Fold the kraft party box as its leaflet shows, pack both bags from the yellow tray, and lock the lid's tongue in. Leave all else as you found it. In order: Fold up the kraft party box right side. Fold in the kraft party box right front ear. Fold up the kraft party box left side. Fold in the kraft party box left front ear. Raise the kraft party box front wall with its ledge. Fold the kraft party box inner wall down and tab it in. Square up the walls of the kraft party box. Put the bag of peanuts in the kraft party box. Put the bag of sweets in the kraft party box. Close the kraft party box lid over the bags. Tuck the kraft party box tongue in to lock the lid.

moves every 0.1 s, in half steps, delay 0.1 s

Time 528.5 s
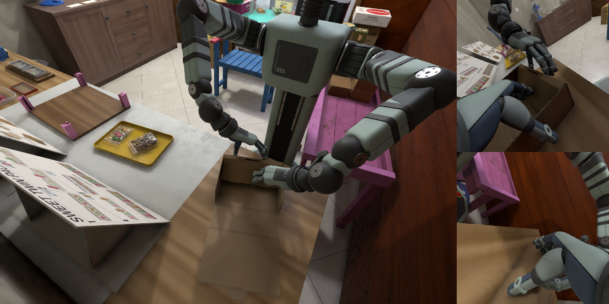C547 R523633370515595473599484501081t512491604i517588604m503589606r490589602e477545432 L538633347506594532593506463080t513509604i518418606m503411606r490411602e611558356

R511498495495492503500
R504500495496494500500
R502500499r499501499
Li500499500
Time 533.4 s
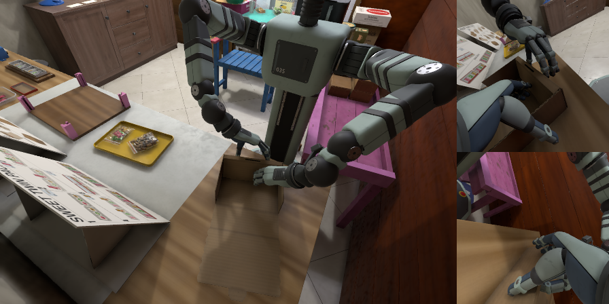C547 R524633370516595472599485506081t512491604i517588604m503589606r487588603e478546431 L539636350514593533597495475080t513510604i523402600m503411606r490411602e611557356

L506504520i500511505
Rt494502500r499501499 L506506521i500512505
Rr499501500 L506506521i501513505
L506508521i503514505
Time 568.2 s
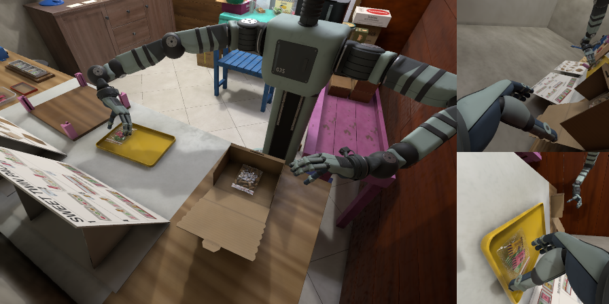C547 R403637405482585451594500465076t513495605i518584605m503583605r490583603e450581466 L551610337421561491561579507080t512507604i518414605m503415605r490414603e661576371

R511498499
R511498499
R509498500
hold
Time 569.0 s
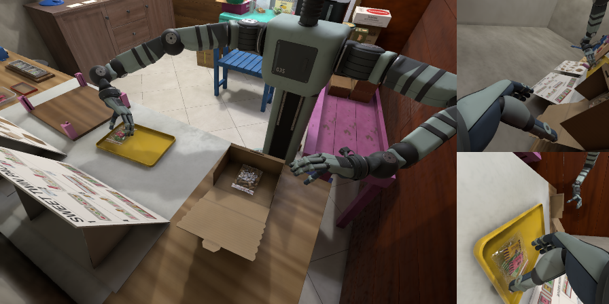C547 R405638404482585451594500465076t513495605i518584605m503583605r490583603e450579468 L551610336421561491561579507080t512507604i518414605m503415605r490414603e661576371

R505512502
R505512502
R503512501
R503512501
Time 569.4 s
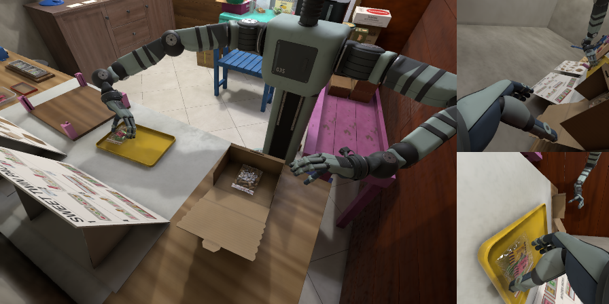C547 R405641404481585450594500465076t512495605i518584605m503583605r490583603e450581467 L551610337421561491561579507080t512507604i518414605m503415605r490414603e661576371

R503512501
R503506501
hold
hold
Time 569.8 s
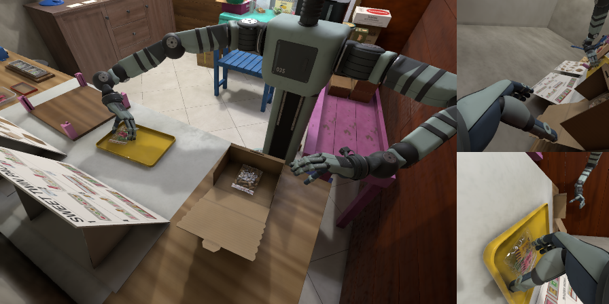C547 R405642404482585450594500465076t513495605i517584605m503583605r490583603e450583467 L551610337421561491561579507080t512507604i518414605m503415605r490414603e661576371

R504500500i501499500
R506498499
R507498501
R509498500
R511498499
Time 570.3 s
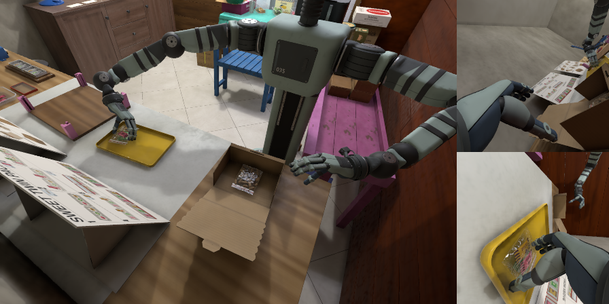C547 R406642404482585450594500465076t513495605i517583605m503583605r490583603e450582468 L551610336421561491561579507080t512507604i518414605m503415605r490414603e661576371

R513498498i501501500
R513498498
R511498499
R501498502
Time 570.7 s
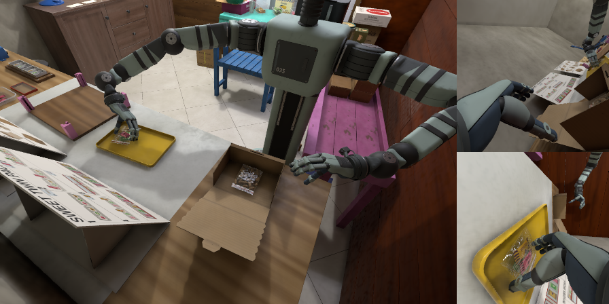C547 R408642403482585451594500465076t513495605i518583605m503583605r490583603e450579468 L551610337421561491561579507080t512507604i518414605m503415605r490414603e661576371

R493498504
R489500505
R489500505
R494498505i500499500
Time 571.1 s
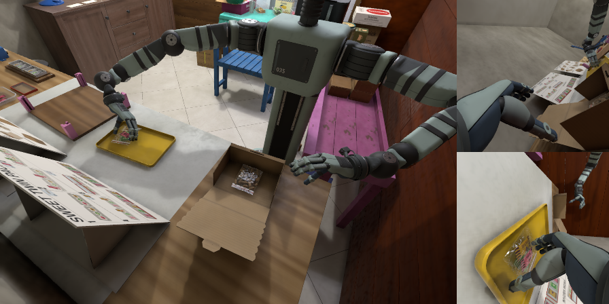C547 R406642403482585450594500465077t513495605i518585605m503584605r490583603e450582467 L551610336421561491561579507080t512507604i518414605m503415605r490414603e661576371

hold
hold
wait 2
R505498504500496500500i499499501
R509500509500492500500
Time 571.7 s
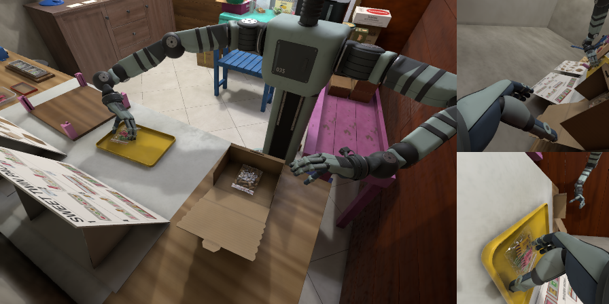C547 R406642404482585451594500465076t513495605i518584605m503584605r490583603e450582467 L551610336421561491561579507080t512507604i518414605m503415605r490414603e661576371

R509500509500492500500
R509500509500492500500i501500500
hold
hold
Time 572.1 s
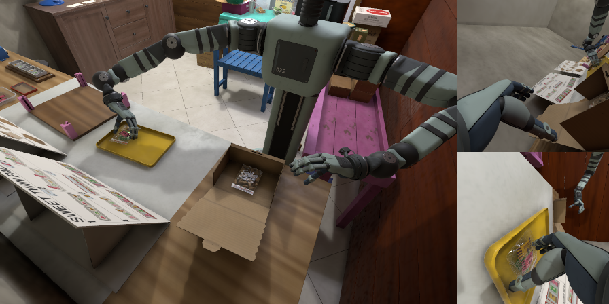C547 R407642405485585449596499470076t513495605i517583606m503584605r490583603e450583467 L551610337421561491561579507080t512507604i518414605m503415605r490414603e661576371

Ri502500499
Rt500503500i501498500m500497500r500498500
Rt500507500i501494500m500493500r500494500
Rt500510500i501491500m500490500r500491500
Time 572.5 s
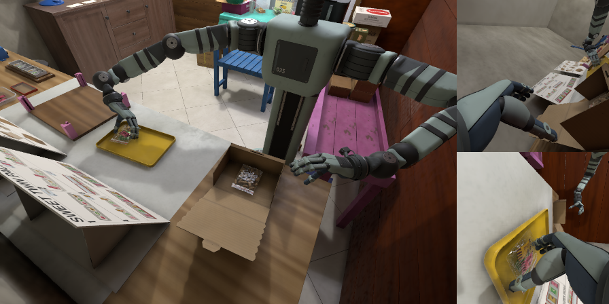C547 R407642405485585449596499471075t513495605i517584605m503583605r490583603e450583467 L551610336421561491561579507080t512507604i518414605m503415605r490414603e661576371

Rt500511500i501488500m500489500r500489500
Rt500498500i501487500m500501500r500490500
Rt500504501i500499501m500501500r500498500
Rt500508501i500499501m500501500
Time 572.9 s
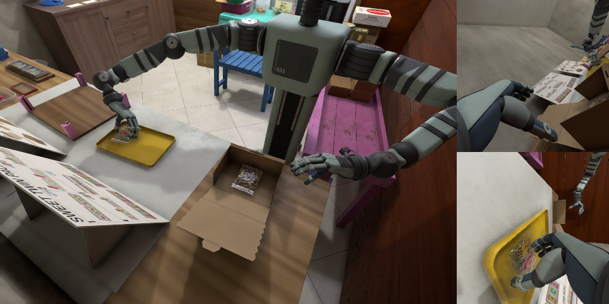C547 R407642405485585449596499471065t513500604i517577605m503577605r490572603e450583467 L551610336421561491561579507080t512507604i518414605m503415605r490414603e661576371

Rm500499500
Rm500498500
Rt500505500i501497500
hold
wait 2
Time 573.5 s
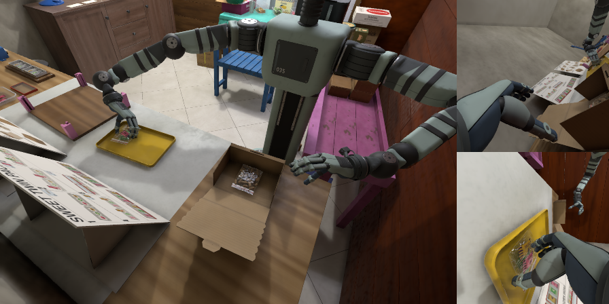C547 R407642405485585449596499471063t513502605i517578605m503578605r490573603e450583467 L551610337421561491561579507080t512507604i518414605m503415605r490414603e661576371

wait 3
R503486501t500505500i501496501m500497500r500499500
R503468501
R504452503
R504442503
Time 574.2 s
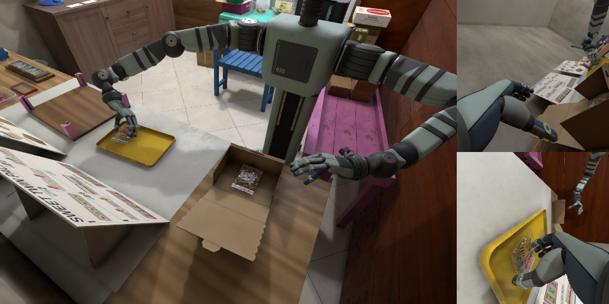C547 R407639405485585449596499471061t512503605i518578605m503576605r490572603e450581468 L551610336422561491561579507080t512507604i518414605m503415605r490414603e661576371

R504434503
R504434503
R503458501
R503484501t501505500i499495500r500499500
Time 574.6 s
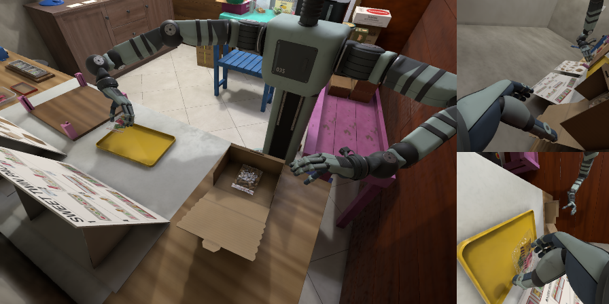C547 R407626406485585449596500471061t512504605i518578606m503576605r490572603e449572470 L551610337421561491561579507080t512507604i518414605m503415605r490414603e661576371

hold
hold
hold
hold
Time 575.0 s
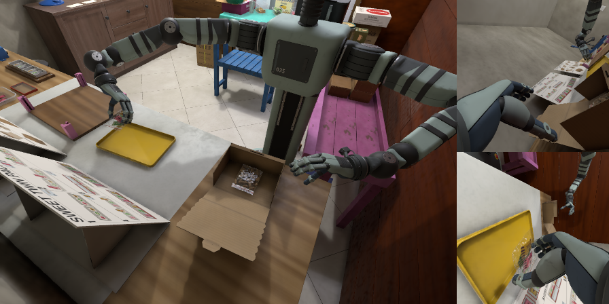C547 R407624405485585450596500471060t513504605i517577605m503575605r490571603e449571470 L551610336422561491561579507080t512507604i518414605m503415605r490414603e661576371

R539492484
R574486469
R592480464498502501500
R597480462t500506500m500498500r500499500
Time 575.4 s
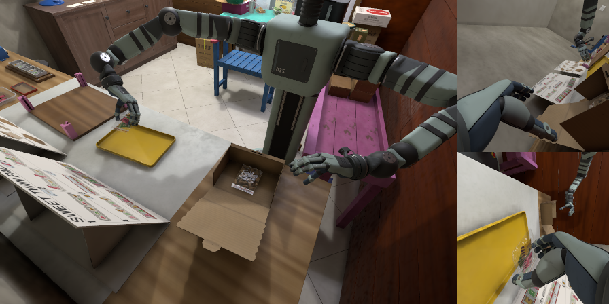C547 R419622400484585449595500470059t513504605i517577605m503575605r490571603e452557469 L551610337422561491561579507080t512507604i518414605m503415605r490414603e661576371

R598480463500502500500
R596482464502504499500
R595482465
R595482462499502498500
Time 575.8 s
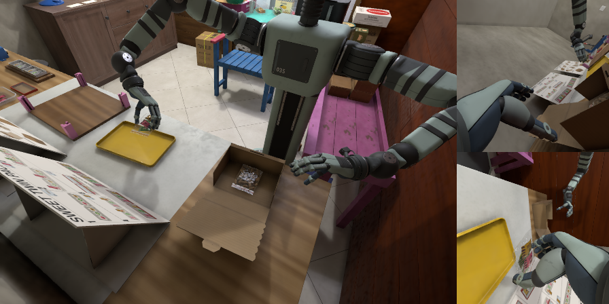C547 R437619392483585450595501468058t513505604i517577605m503575605r490570603e459542464 L551610336421561491561579507080t512507604i518414605m503415605r490414603e661576371

R597486462499502498500
R595494462500502500500
R595496462500502500500
R594496461
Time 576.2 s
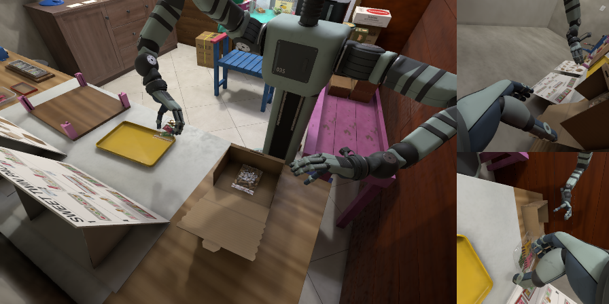C547 R461616383482585450594500466058t513505604i517577605m503575605r490570603e471529455 L551610336421561491561579507080t512507604i518414605m503415605r490414603e661576371

R597498462500502500500
R597498462
R597496462500502500500
R595496462499502498500i500494500m501498500r500499500
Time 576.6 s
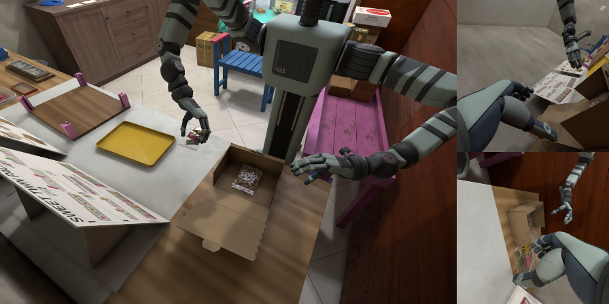C547 R480616375481585451594501465058t513505604i517577605m503575605r490570603e479525449 L551610336421561491561579507080t512507604i518414605m503415605r490414603e661576371

R594496463499502498500
R595496462500502500500
R594496461500504500500
R594498463
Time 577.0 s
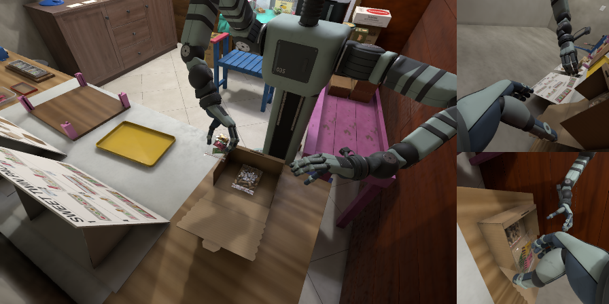C547 R501616366480585451593501463057t513505604i517575605m504574606r490570603e491522441 L551610336421561491561579507080t512507604i518414605m503415605r490414603e661576371

R595498462
R592496464498502501500
R566496475
R525498492
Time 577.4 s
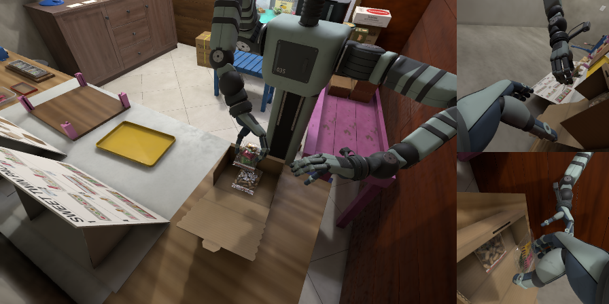C547 R521616357479585452592501461057t513505604i517575605m504574606r490569603e504522435 L552610336421561491561579507080t512507604i518414605m503415605r490414603e661576371

R501498502499500498500
hold
hold
hold
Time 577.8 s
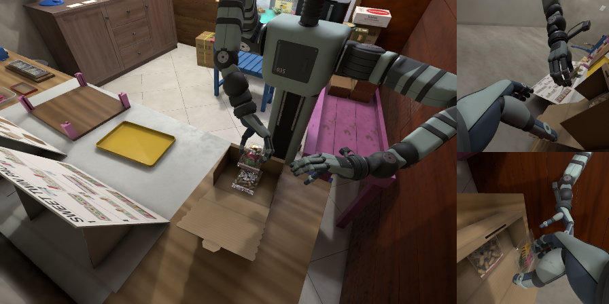C547 R522616357479585451592500461057t513505604i517575605m504574606r490569603e506522434 L551610336421561491561579507080t512507604i518414605m503415605r490414603e661576371

hold
R497500504
hold
hold
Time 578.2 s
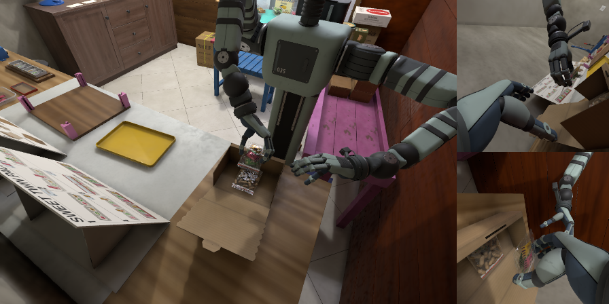C547 R522616357479585451592500461057t513505604i517575605m504574606r490569603e506522434 L552610336421561491561579507080t512507604i518414605m503415605r490414603e661576371

Rt501506500i500497500
hold
R499510503
R499550503
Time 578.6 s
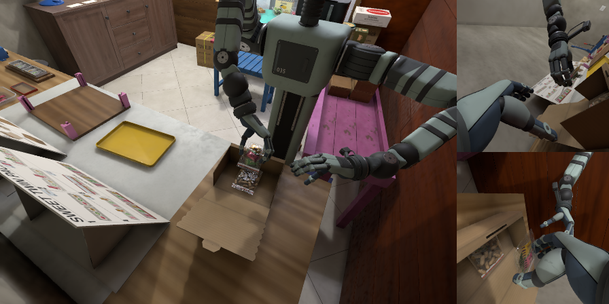C547 R522616357479585451592500461057t513505604i517576605m504574606r490569603e506522434 L552610336421561491561579507080t512507604i518414605m503415605r490414603e661576371

R499582503
R499578503
R499556503
R500540504
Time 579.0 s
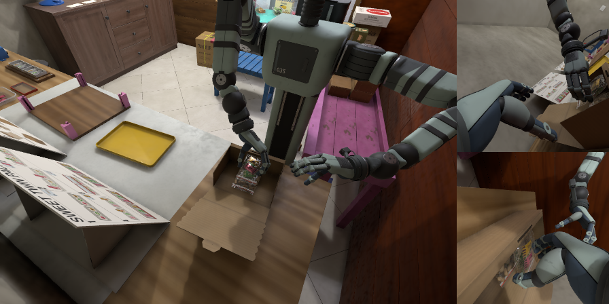C547 R522631357479585451592500461057t513505604i517576605m504574606r490569603e504531426 L551610336421561491561579507080t512507604i518414605m503415605r490414603e661576371

R500530504
R499514503
hold
hold
